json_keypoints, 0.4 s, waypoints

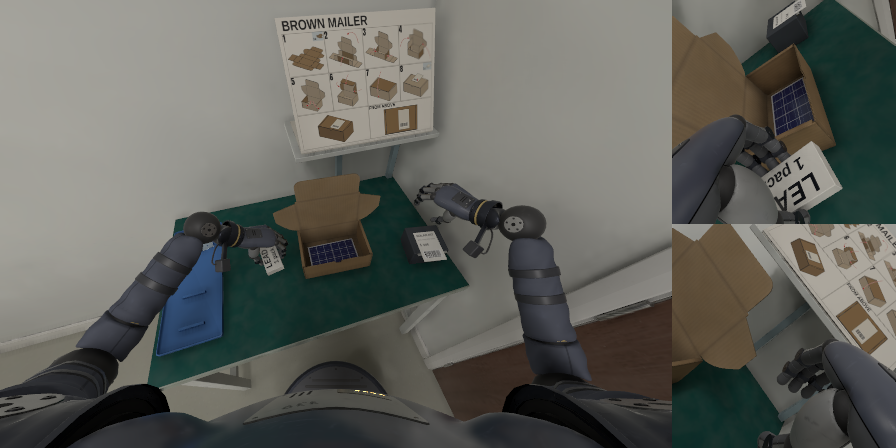R 544 -256 996, 46 16 -87, 63 63 45, 50, tips 15 14 125, 21 79 126, 4 79 125, -12 80 122, -28 82 109. L 461 193 874, 0 -4 -100, -43 90 -4, 45, tips 15 -14 124, 21 -73 125, 4 -73 125, -12 -73 122, -27 -69 109. Base. Head 0 52. Camera 125 0 1469, 62 0 -79, 0 -100 0
{"right": {"points": [488.1, -274.8, 1100.7, 521.5, -278.1, 980.2, 565.8, -233.9, 1011.7], "thumb": [15.4, 14.3, 124.6], "index": [21.1, 79.3, 125.5], "middle": [4.0, 79.3, 125.1], "ring": [-12.5, 79.6, 121.6], "little": [-27.5, 82.0, 109.2]}, "left": {"points": [461.2, 197.3, 994.1, 447.6, 221.8, 873.1, 475.3, 163.5, 875.4], "thumb": [14.9, -13.6, 124.4], "index": [21.0, -73.1, 125.2], "middle": [3.8, -73.2, 125.4], "ring": [-12.4, -73.3, 121.7], "little": [-27.0, -69.2, 109.4]}, "base": [0.0, 0.0, 0.000], "head": [0.000, 0.908]}

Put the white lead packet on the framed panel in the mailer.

{"right": {"points": [488.3, -275.0, 1100.5, 521.7, -278.2, 980.1, 566.0, -234.1, 1011.5], "thumb": [15.5, 14.3, 124.6], "index": [20.8, 79.6, 125.6], "ring": [-12.5, 79.8, 121.6]}, "left": {"points": [502.7, 47.1, 992.5, 495.5, 65.8, 871.6, 509.9, 18.0, 873.6], "thumb": [14.5, -30.5, 122.3], "index": [20.9, -66.1, 124.0], "middle": [3.9, -68.4, 124.3], "ring": [-12.8, -70.5, 120.9], "little": [-27.1, -69.7, 109.4]}, "head": [0.001, 0.905]}
